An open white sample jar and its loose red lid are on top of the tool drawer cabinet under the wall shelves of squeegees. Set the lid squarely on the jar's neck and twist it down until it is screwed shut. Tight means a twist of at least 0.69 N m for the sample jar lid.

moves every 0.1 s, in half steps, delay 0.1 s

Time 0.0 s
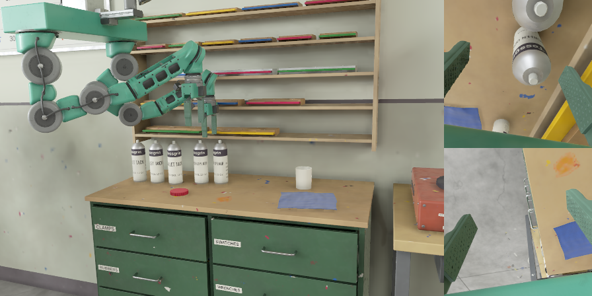C510 R475542640500600500536500593104e392515614 L485566735500600500535500593104e400537713

hold
R503506493497498499500 L501498494
R510514482494496499500 L503494483501504497500
R520528461490490499500 L509490466501508494500
R529540438484486498500 L513486444502510492500
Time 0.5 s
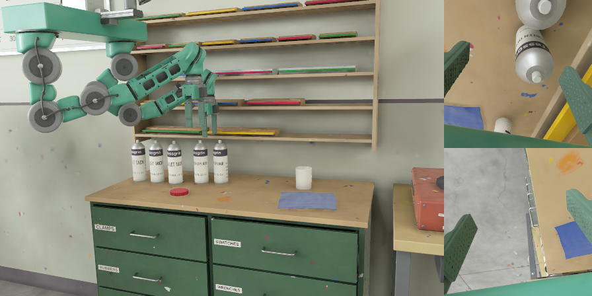C510 R477545637501600496533503595104e392516614 L486565732502600500538499593104e399537713

R534554418479480497500 L514484424503514491500
R537562399473474496500 L513486407502516489500
R533566383468470499500 L510492398499518491500
R527562374468470502500 L506500393497518492500
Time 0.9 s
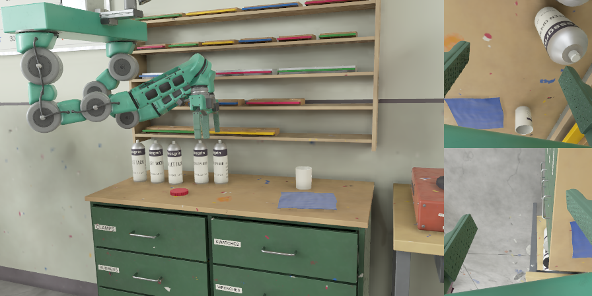C510 R484556618504598480517519597104e393522611 L488563714509600501547495588104e398540713

R521560369467470505500 L501508392497520495500e496512501
R515554366467468508500 L495520391496518498500e494504502
R505550365466468510500 L490530394498518501500
R498544362466470513500 L489536395497518502500
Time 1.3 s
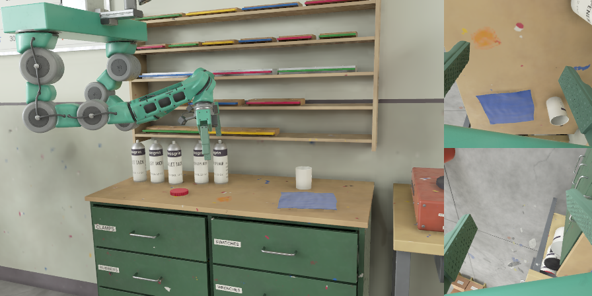C510 R487568591505591460494541591104e391528606 L488566692511599499558495581104e397542713

R493540361466470518500 L486542399496518505500
R488536362465470520500 L484546403497516507500
R485532361467470522500 L481548402498516508500
R480530360465470523500 L480548401498516508500
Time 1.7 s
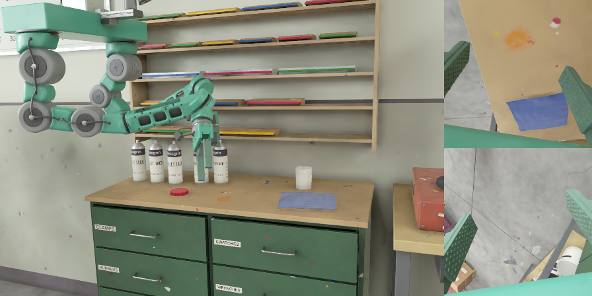C510 R485575564504581441470557576104e388533602 L484575673506600497567498574104e400546711

R477526360466470525500 L478548402500516507500
R472526363467472526500e477514479 L477546403499516506500
R472522363467472529500 L473542401499516506500
R472518366467472529500 L471538402501516504500
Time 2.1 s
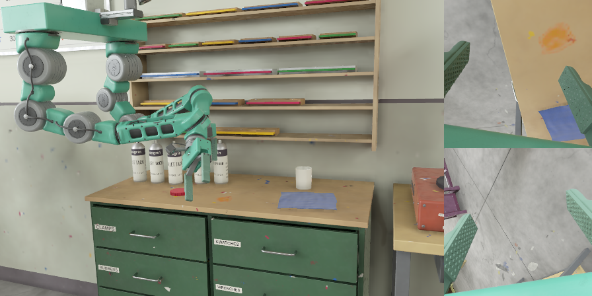C510 R479580536503566425445564554104e384537598 L480584653501600497575501566104e405549707

R469516369468472531500 L469532401499516503500e519504471
R468514371466472532500 L463528400499516503500e516498470
R466516372467470534500 L460522399498516501500
R465514374468470535500 L460518402500516500500
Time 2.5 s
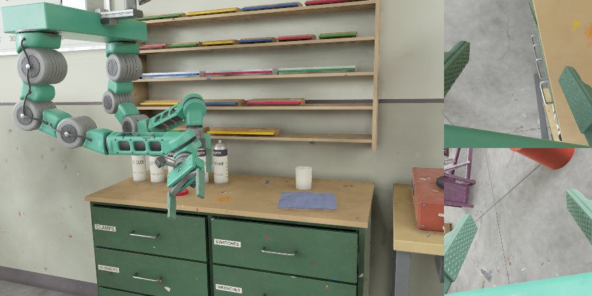C510 R473584510506549413423558528104e380541594 L472590633499600497582502557104e409550700

R465512377466470536500 L457516402499518498500
R465510382466470536500 L454514401499518498500
R462512388469470537500e481510482 L451512403499516498500
R461508389470470539500e482506480 L449512404499516498500
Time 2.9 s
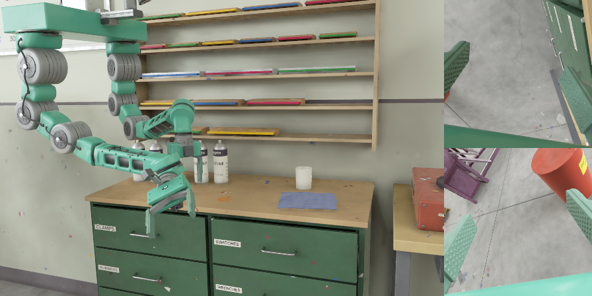C510 R466586486514532406408539499104e376544591 L463593613500600498588501547104e411549691

R461506397472470538500e484508479 L451512410499516498500e503498472
R459506405473472535500 L453514418500514500500
R462502420476478530500 L461512430503512501500
R465502432480482528500 L470512440503510501500
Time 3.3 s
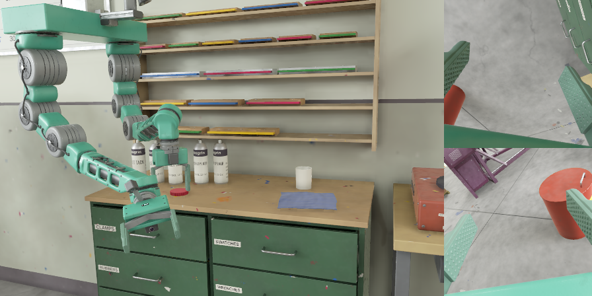C510 R458588468525520405404513477104e373546586 L454596596500600498592501538104e412548681

R473498448485486522500 L479512457503508501500
R479502468490492514500 L484510472
R490498485494496506500 L491506487500502500500
R496500493
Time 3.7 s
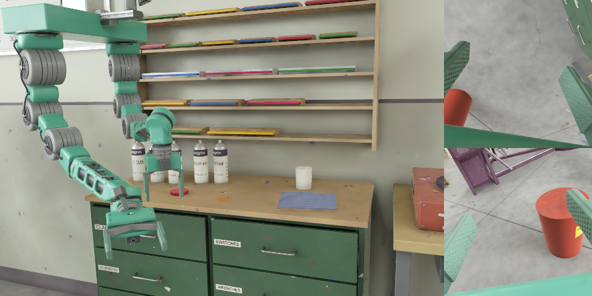C510 R453588460530516406405500470104e372548584 L450598590500600500594500535104e413546676

R499500498 L502500499
hold
hold
hold
B500499504
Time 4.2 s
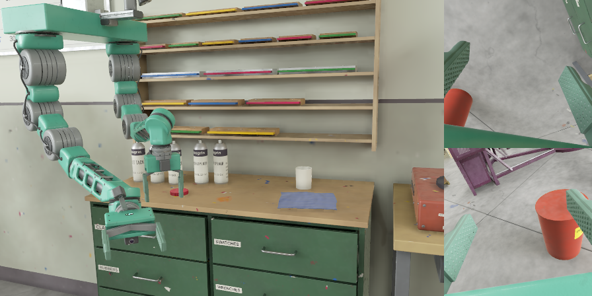C510 R453588460530516406405500470104e372548584 L450598590500600500594500535104e413546676

B500498510
B499497517
B499496524
B499495531
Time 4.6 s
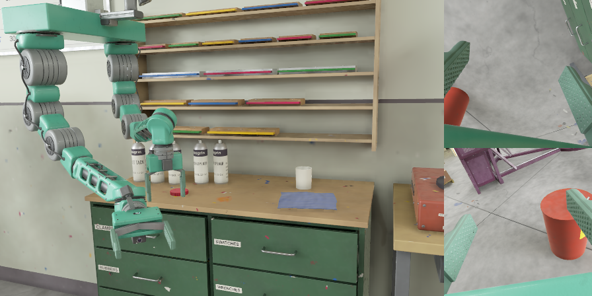C510 R462588462534516407406500466104e375548583 L453598592500600500592500539104e411546677

B499493538
B499492544
B499491549
B498490555
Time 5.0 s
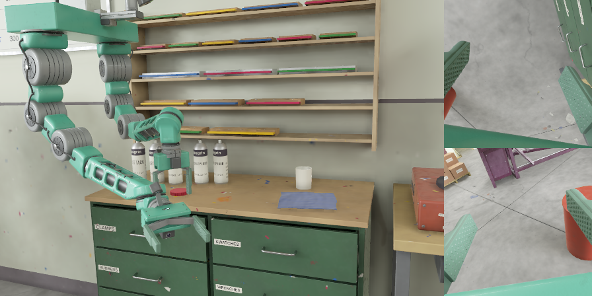C510 R484588472545516412411500454104e383548581 L459598599500600500586500550104e407546678

B498489561
B498489565
B499488569
B499487574
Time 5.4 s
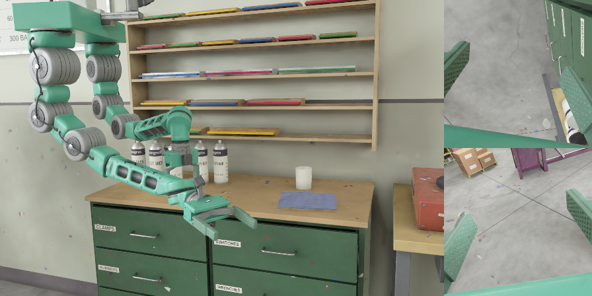C510 R515588491561516422421500438104e395548579 L466598612500600500575500566104e400546679

B498486577
B498486580
B498485581
B498485584
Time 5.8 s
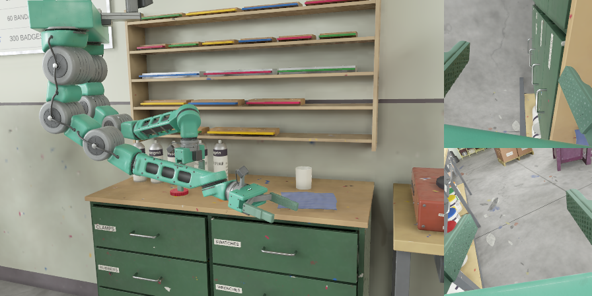C510 R548588523578516439438500421104e411548580 L472598629500600500558500582104e392546679

B498485585
B498485586
B498484587
B499485585
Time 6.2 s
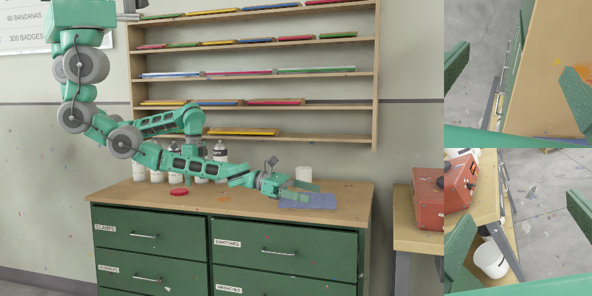C510 R573588565591516461460500408104e426548586 L473598648500600500535500594104e383546676

B499485584
B498485582
B498485582
B498486578
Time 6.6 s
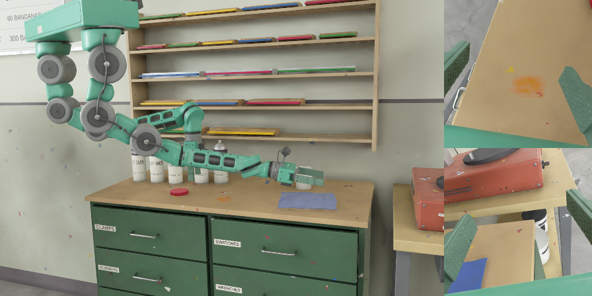C510 R587588611597516484484500401104e440548595 L470598667500600500511500599104e376546672

B498487574
B498488571
B499488568
B499489563
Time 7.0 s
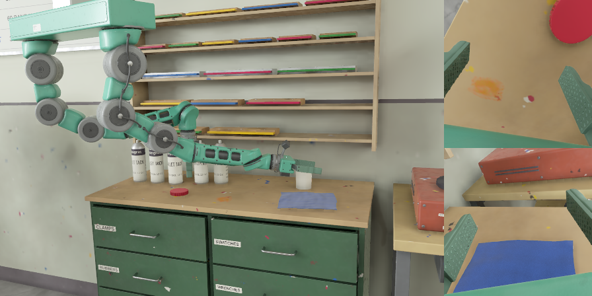C510 R590588653599516505505500400104e449548605 L463598682500600500489500599104e370546666

B499490557
B498491552
B498492547
B499493541
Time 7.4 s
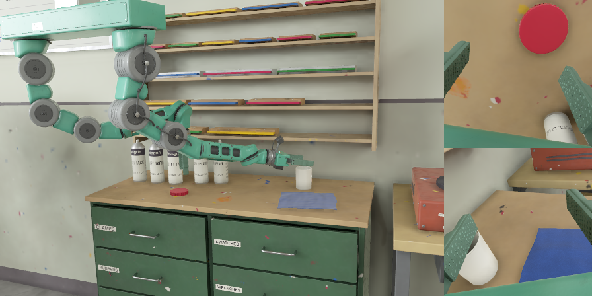C510 R586588683596516521521500402104e455548614 L456598692500600500473500596104e367546662

B499494533
B499495528
B499496521
B500497514
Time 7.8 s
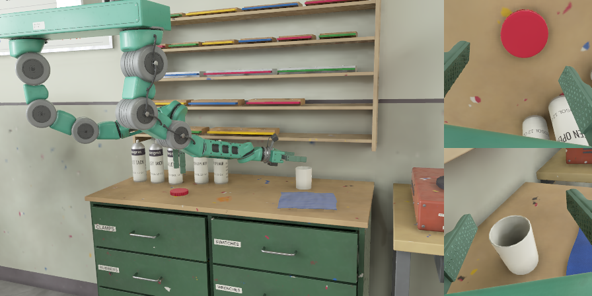C510 R582588699594516529530500405104e457548619 L452598696500600500465500594104e365546659

B500498507
hold
hold
hold
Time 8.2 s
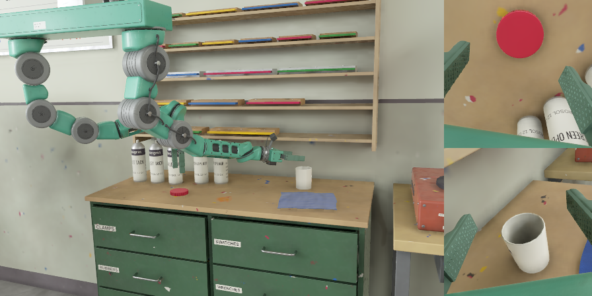C510 R581588701594516531531500405104e458548619 L451598697500600500464500593104e366546659

hold
R500502500 L500502500
R500512500e500512500 L500512500e500512500
R500528500e500528500 L500528500e500528500
R500544500e500542500 L500544500e500542500
